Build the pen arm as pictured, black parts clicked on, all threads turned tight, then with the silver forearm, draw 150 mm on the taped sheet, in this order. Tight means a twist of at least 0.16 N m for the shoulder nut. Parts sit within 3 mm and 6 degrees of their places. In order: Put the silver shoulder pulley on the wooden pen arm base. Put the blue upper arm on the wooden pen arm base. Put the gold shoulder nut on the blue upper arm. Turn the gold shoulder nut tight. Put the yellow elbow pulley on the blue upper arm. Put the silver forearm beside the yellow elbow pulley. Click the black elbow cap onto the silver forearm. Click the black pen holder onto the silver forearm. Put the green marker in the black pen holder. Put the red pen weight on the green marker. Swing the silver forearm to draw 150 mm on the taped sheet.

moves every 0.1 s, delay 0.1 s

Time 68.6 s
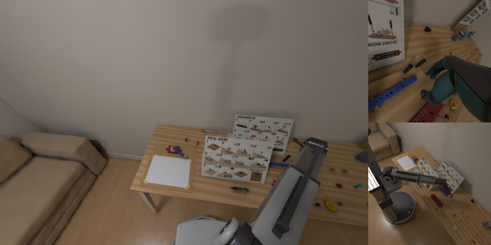C543 R701690352487599494597514520040t515520622i524575623m507575623r492532578l482532571e663635330

R547526463502530492500
R541527467501528491500
R534527472501524492500
R521525483500516494500
R510522493499508497500
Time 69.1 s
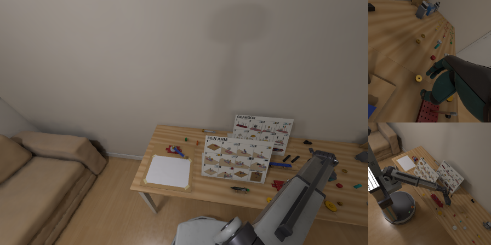C543 R722703335499600503596502473040t515520622i524575623m507575623r492532578l482532571e675648325

R503514499
R500506501
hold
hold
hold
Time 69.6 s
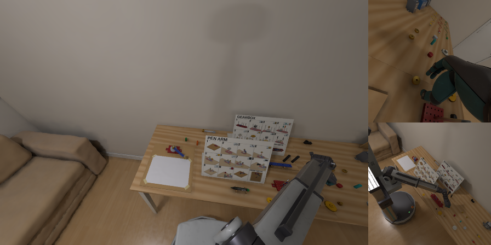C543 R723707334501600502595500469040t515520622i524575623m507575623r492532578l482532571e675652326

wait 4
R499500501
hold
hold
hold
R503503506
R506508511499501500500
R507513513
R506515512499500501500
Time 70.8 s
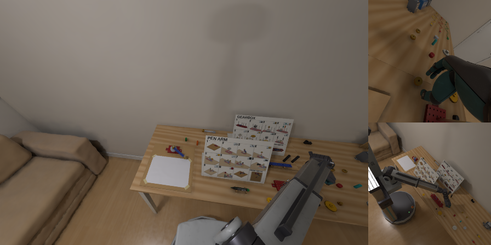C543 R725710337501600501595500468040t515520622i524575623m507575623r492532578l482532571e677655329

R504515508
R501514503
R499509501
hold
hold
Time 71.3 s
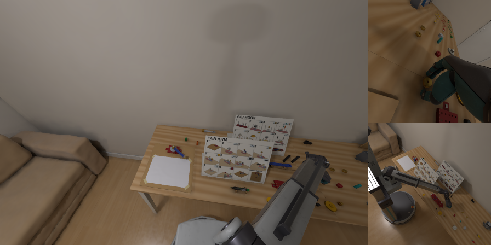C543 R726716340500600500595500468040t515520622i524575623m507575623r492532578l482532571e679659331

hold
Rt500505500i500496500m500496500
Rt500507500i500495500m500494500
Ri500495500
Rt500505500i500495500m500494500
Rt500504500i500495500m500494500
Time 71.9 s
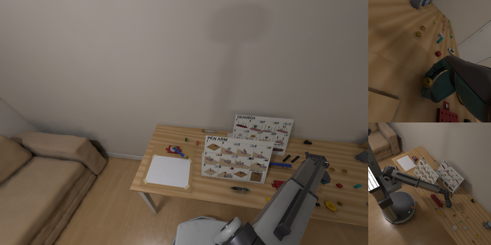C543 R726716340500600501595500468027t515527622i524569623m507568623r492532578l482532571e679659331

Rt500504500i500494500m500494500
Rt500505500i500494500m500494500
Rt500500499i500494499m500499499
Rt500504499i500498500m500497499
Rt501510497i499497500m499495498r500499497l501500498
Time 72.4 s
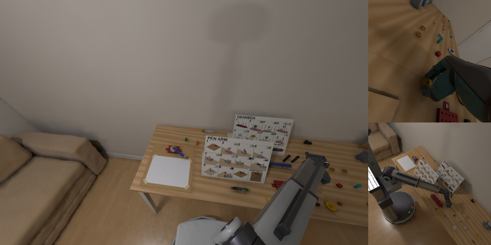C543 R726716340500600501595500468021t515527622i524563623m507564623r492532578l482532571e679659331

Rt502515495i499496499m499493497r500499496l502499496
Rt502512496m500495498r500499496
Rt501511497i499494499m500494498r500499496l502499496
Rr500499496l501499496
Rr500499496l501499496
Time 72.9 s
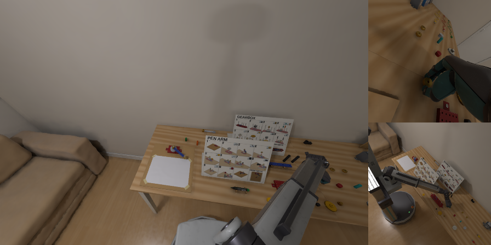C543 R726716340500600501595500468019t515530622i524564623m506564623r492530573l483531565e679659331

Rr500499496l501499496
Rr500499496l501500496
R500495500
R500487500r500499496
R498478502499497501500r500499496l500500498
